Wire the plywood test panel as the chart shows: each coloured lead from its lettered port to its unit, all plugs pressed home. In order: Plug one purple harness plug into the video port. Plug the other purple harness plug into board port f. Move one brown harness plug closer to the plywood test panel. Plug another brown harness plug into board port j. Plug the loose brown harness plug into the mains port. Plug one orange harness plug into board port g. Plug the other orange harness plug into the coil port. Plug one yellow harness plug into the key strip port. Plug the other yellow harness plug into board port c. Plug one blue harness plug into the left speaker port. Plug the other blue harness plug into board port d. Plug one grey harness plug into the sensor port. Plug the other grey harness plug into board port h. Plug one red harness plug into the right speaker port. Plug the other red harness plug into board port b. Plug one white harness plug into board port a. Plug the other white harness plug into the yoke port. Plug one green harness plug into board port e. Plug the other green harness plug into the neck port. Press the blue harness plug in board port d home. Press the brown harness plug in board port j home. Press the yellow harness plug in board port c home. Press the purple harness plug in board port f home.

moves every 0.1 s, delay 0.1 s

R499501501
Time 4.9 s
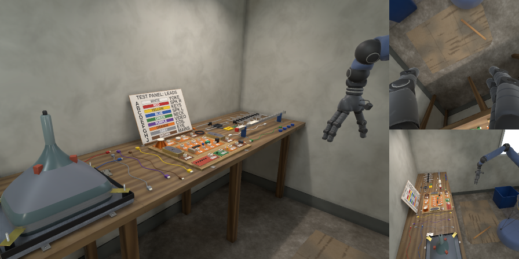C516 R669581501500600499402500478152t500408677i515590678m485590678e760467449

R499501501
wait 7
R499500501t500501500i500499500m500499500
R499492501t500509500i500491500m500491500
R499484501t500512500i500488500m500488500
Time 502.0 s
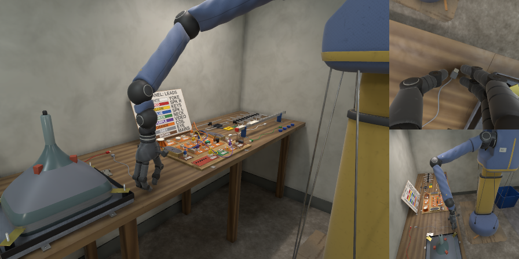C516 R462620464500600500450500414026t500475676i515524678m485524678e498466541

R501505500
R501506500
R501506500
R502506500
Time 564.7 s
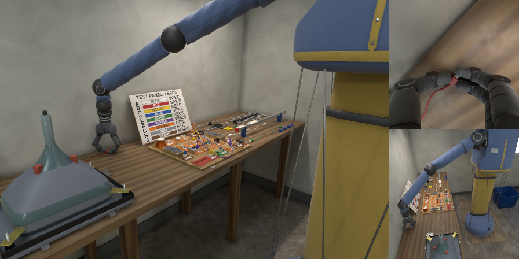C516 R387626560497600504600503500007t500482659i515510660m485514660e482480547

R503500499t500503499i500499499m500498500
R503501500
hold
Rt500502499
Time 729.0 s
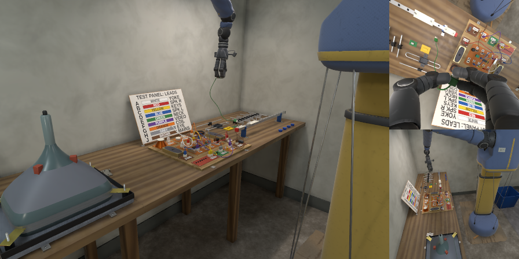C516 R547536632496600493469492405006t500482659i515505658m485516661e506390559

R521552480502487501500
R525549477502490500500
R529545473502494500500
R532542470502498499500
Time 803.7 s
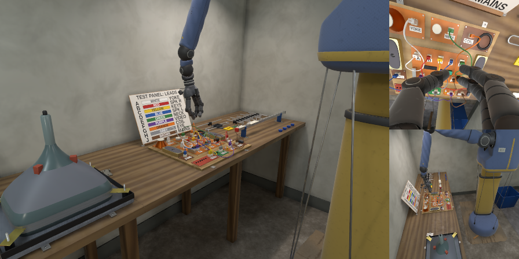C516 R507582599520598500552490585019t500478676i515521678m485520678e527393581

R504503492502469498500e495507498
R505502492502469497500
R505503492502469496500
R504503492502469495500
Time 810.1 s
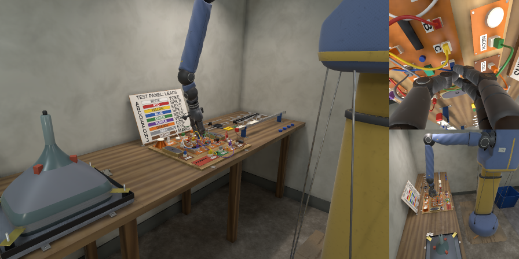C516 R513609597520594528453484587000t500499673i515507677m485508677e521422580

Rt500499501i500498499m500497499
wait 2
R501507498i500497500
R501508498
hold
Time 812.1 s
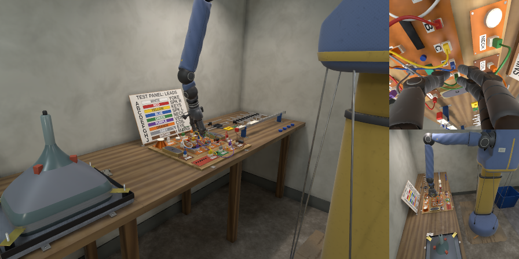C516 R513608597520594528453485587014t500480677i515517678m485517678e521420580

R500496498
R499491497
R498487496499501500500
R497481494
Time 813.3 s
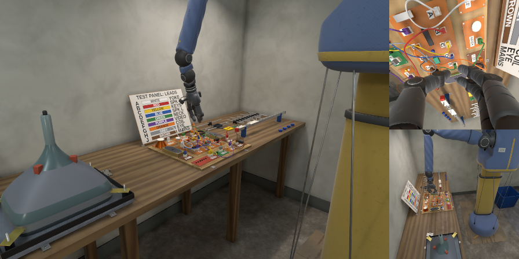C516 R510585592521594527454485588013t500481677i515517678m485517678e520398577

hold
R501500500
hold
R502500499
R506500498500501500500
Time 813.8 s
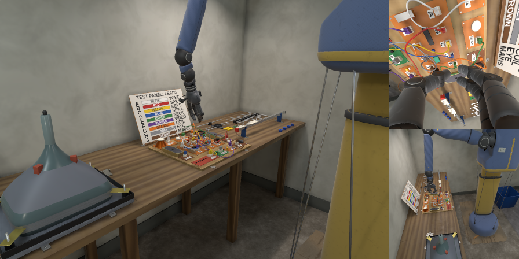C516 R510585592521594527454485588013t500481677i515517678m485517678e520397576

R512500497501503500500t500497500i500503500m500503500
R522500494501505499500
R531500491501507499500i500503500
R539500489501510499500
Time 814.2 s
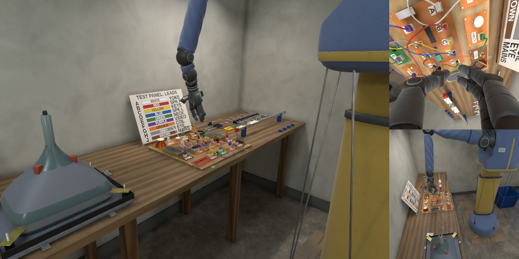C516 R516585590523594526459485590018t500479677i515519678m485520678e520397576

R542501488501511499500
R538507489501510499500
R532514491501508499500
R521521494500505499500
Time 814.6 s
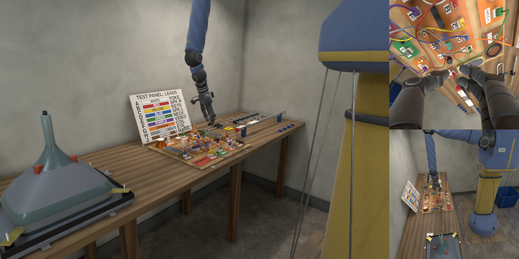C516 R532586586528593524472484595019t500478677i515520678m485520678e521399577

R512524497500503499500
R506520498
R503514499
R501507499
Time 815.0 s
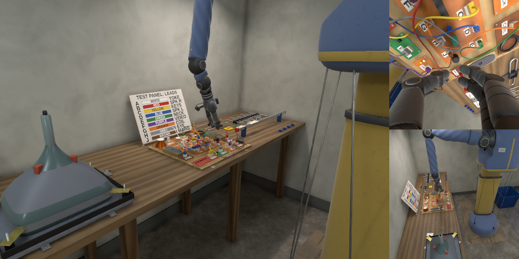C516 R536595585530593523475484596019t500478677i515520678m485520678e520407579

hold
R501500499
hold
R501501500t500501500i500499500m500499500
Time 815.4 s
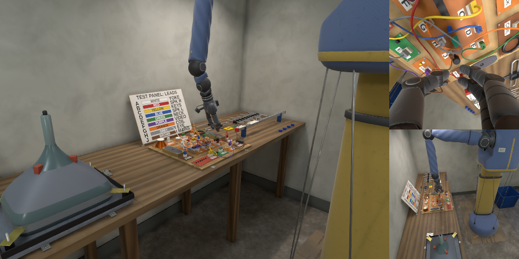C516 R536596584530593524475484595019t500478677i515520678m485520678e520408579

R501505500t500506498i500495498m500495498
R501510500t500503500i500497500m500497500
R502516500t500507497i500494498m500494498
R501520501t500499501i500501501m500501501
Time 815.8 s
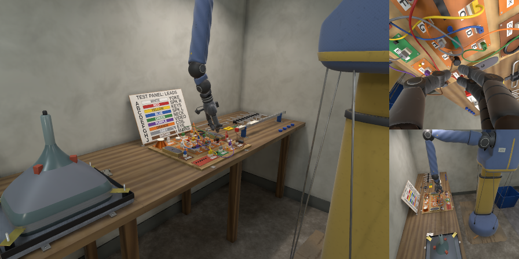C516 R536600585530593523475484596011t500483676i515517678m485516678e521412579

R501521500500500501500i500501501
R501518500i500502501m500502501
R501513500
R502508499
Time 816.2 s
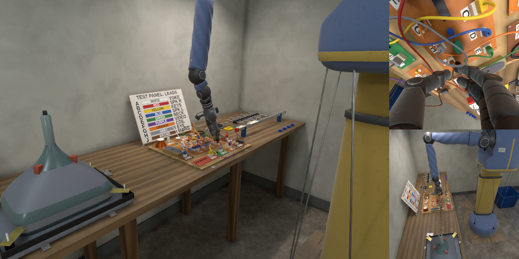C516 R536607585529593523475484596013t500481677i515517678m485517678e521419580

R501504500
hold
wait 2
Rt500505500i500495500m500495500
hold
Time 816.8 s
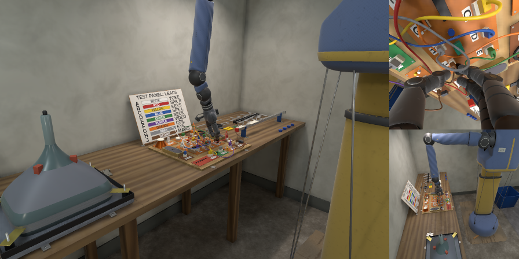C516 R536608585529593523475484596013t500481677i515517678m485517678e521420581

Rt500505500i500495500m500495500
Rt500505500i500495500m500495500
Rt500505500i500495500m500495500
Rt500505500i500495500m500495500
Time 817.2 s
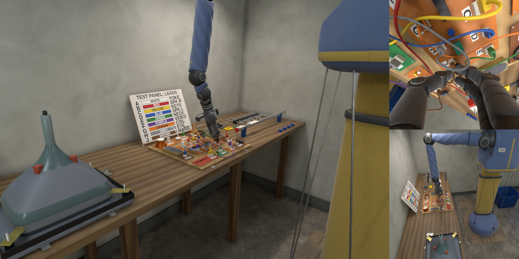C516 R536608585529593523475484596001t500487677i515511678m485511678e521420581

Rt500506500i500494500m500494500
Rt500506500i500494500m500494500
Rt500503499i500497499m500498499
Rt500513494i500489495m500491496
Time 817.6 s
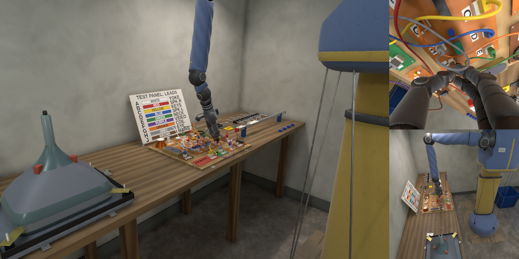C516 R536608585529593523475484596000t500491678i515508680m485506679e521420581

Rt500522489i500482492m500484492
Rt500527485i500478489m500480490
Rt500524486i500479490
Rt500520489i500482492m500486493
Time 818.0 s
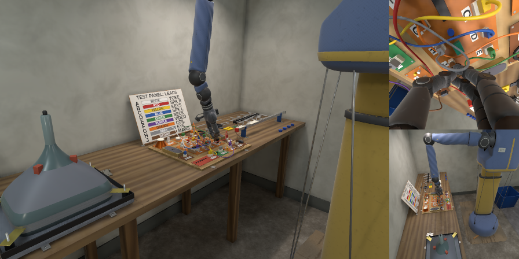C516 R536608585529593523475484596000t500494677i515507678m485503677e521420581

R501501499t500516492i500485494m500489495
R501502499t500513494i500488495m500492497
R501503499t500509496i500491497m500495498
R501500500t500505498i500494498m500497499
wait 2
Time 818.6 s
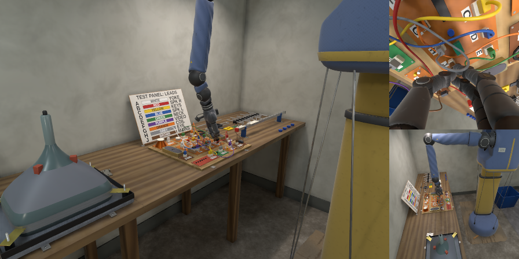C516 R536608585529593523475484595000t500494677i515507679m485503678e521420581

Rt500507497i500493497
Rt500506497
Rt500507497
Rt500508496i500492497m500496498
R502502499i500491497m500495498
R502503499t500509495i500491496
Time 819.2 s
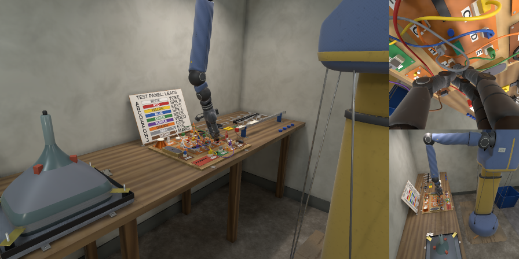C516 R536608585529593523475484595000t500494677i515507679m485503678e521420581

R501505499t500508496
R501507499t500506498i500493498m500497499
hold
R502506498
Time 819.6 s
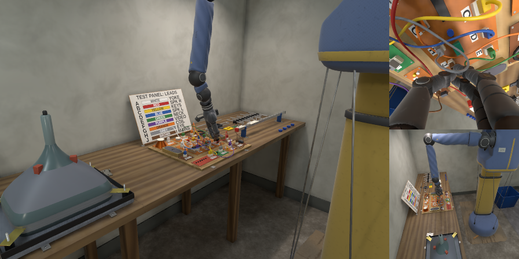C516 R536609585529593524475483595000t500494677i515507679m485503678e521421581

hold
Rt500506497i500493497
hold
hold
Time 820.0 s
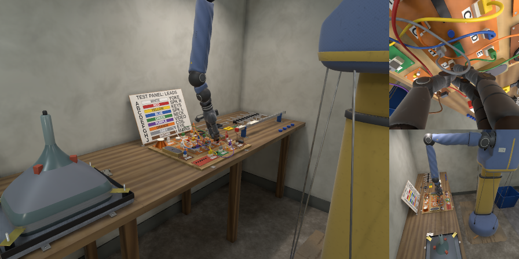C516 R536609585529593524475483595000t500494677i515507679m485503678e521421581

R503505499
R503507499i500492497m500496498
Rt500507497
R502507500t500505498i500493498m500497499
hold
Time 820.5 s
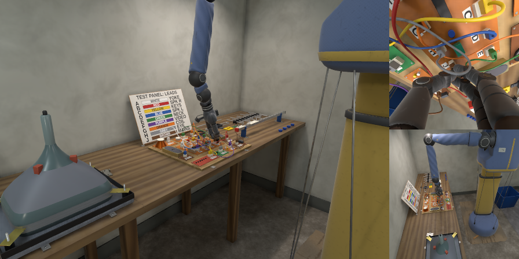C516 R536609585529593524475483595000t500495676i515508679m485503678e521422581

hold
hold
R502508500
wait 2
R503506500
R503503500
R503501500
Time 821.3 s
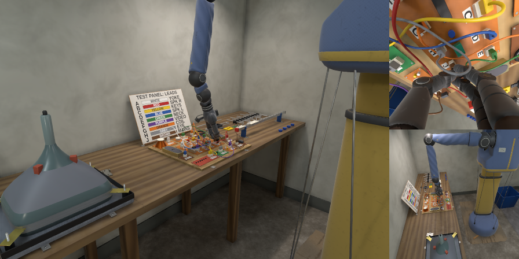C516 R536609585529593524475483595000t500495676i515508679m485504678e521422581

R503499500
R502498500t500500499i500497498m500501499
R502498500t500493500i500504499m500508500
Rt500487500i500510499m500513500
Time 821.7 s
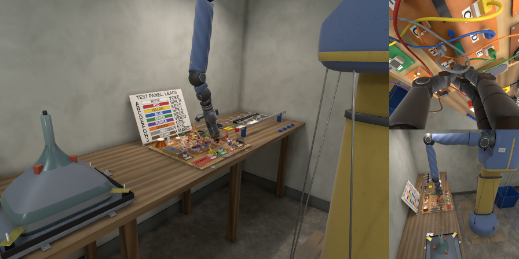C516 R536608585529593523475484596000t500493676i515508678m485506678e521421581

R502498500t500487501i500510500m500513501
Ri500508500m500508500
Rt500497500i500503500
hold
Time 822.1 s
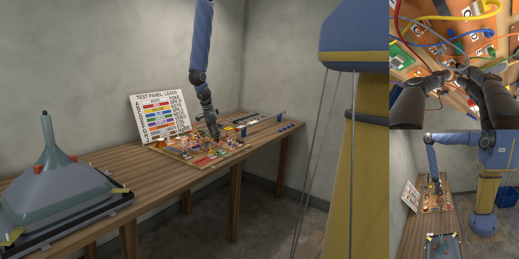C516 R536608585529593523475484596014t500481677i515518678m485518678e521420580

Rt500501500
hold
R501498499
R501494499
R501486500
R501479500
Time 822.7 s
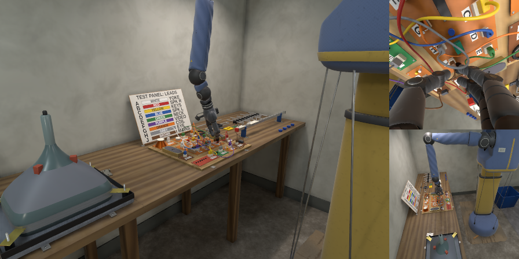C516 R536605585529593523475484595014t500481677i515518678m485518678e521417580

R501470500
R501465500
R501465499
R502469499500501499500
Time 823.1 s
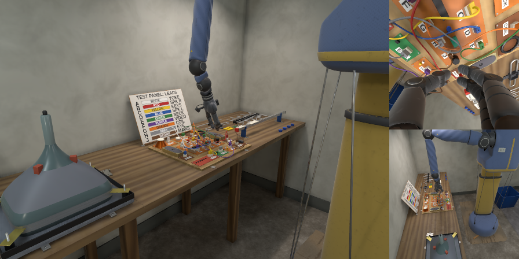C516 R536591585529593524475483595014t500481677i515518678m485518678e520403578

R501478500
R501486500
R501494500
R501498500
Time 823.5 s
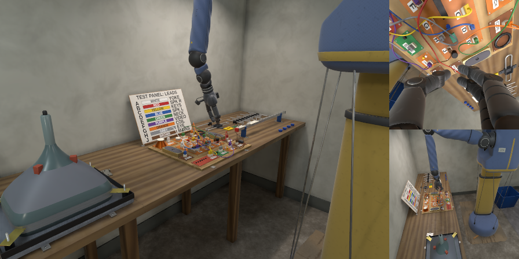C516 R536584584530593523476483596014t500481677i515518678m485518678e520396576

hold
hold
hold
R501500500501503502500
R499500500501507503500t500497500i500503500m500503500
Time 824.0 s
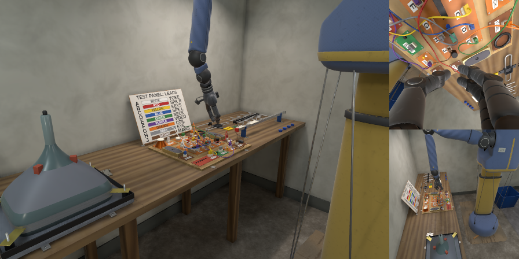C516 R536585584529593523477483596014t500481677i515518678m485518678e520396576

R497500500503513505500
R495500501504519507500
R494500501505525510500
R492500501506529511500
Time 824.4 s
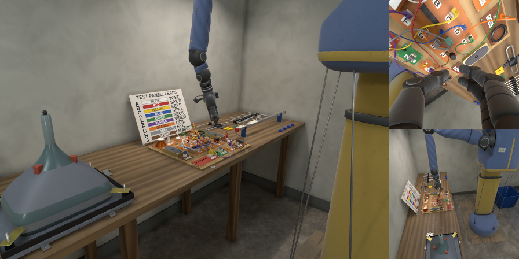C516 R533584585526594521505477597019t500478677i515520678m485521678e521394576

R492500501506530511500
R491500501505531511500
R491500501504531511500
R492500502504531511500
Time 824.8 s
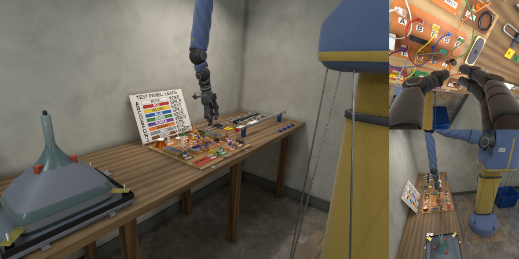C516 R529584585521596518550473583019t500478677i515520678m485521678e523393577

R491500501504532511500
R491500501504532510500
R491500501503532510500e506500505
R492500502502532510500e508500506
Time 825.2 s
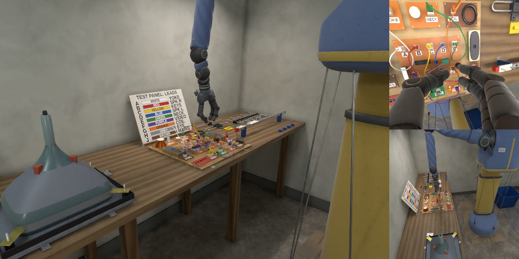C516 R525584586515598516584479549019t500478677i515520678m485521678e525391579

R492500501502532509500
R492500501501532509500
R492500501501532509500
R491500501500532509500
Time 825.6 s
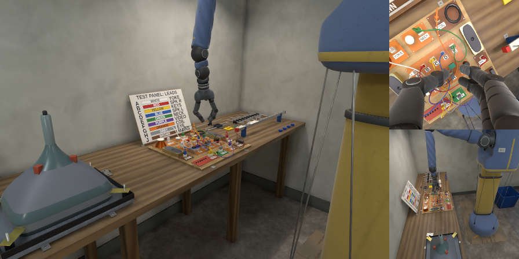C516 R521584586508599513599491505019t500478677i515520678m485521678e528390580

R491500501500532508500
R491500501499532508500
R492501501499532508500
R491500501498532508500
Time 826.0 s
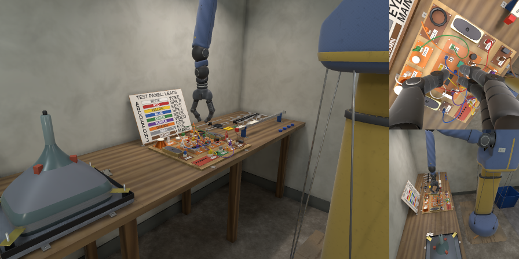C516 R516585587503599510591502460019t500478677i515520678m485521678e530390582

R491500501498533507500
R491500501497533507500
R492500501497532507500
R492500502497532507500
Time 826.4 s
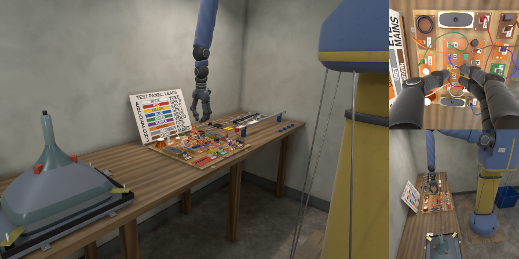C516 R512585587497600507562507422019t500478677i515520678m485521678e532390583

R491500501496533507500e508504507
R491500501495533506500
R491500501494532506500
R492500501494532505500
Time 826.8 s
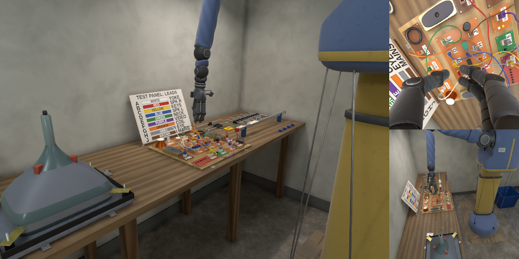C516 R508585588491599503519505402019t500478677i515520678m485521678e535390586

R491501501494531505500
R492503501494530505500
R493509500495526504500
R495515500496520503500
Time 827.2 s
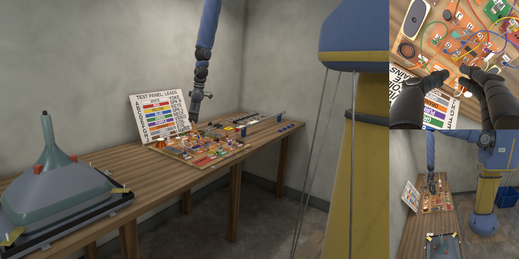C516 R504586589485599501476497403019t500478677i515520678m485521678e537392587

R497521500497513502500
R499523500498507501500
R500519499
R501513500
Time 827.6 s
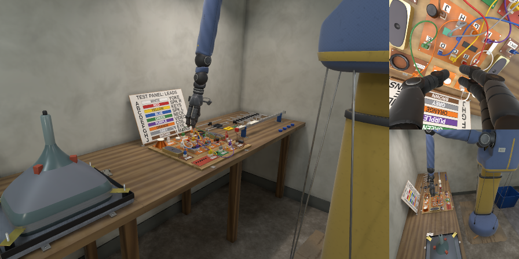C516 R503595589484599499464493407019t500478677i515520678m485521678e534401588

R502506500
hold
hold
hold
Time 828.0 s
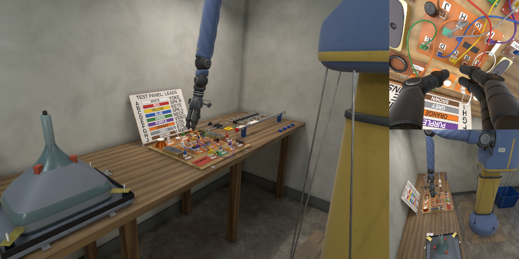C516 R503596589483599499464493407019t500478677i515520678m485521678e534402588

R501505500t500503500i500497500m500497500
R500511500501500501500t500506498i500496499m500496499
R500517500t500502500i500497500m500497500
R500520500t500507497i500495498m500495498
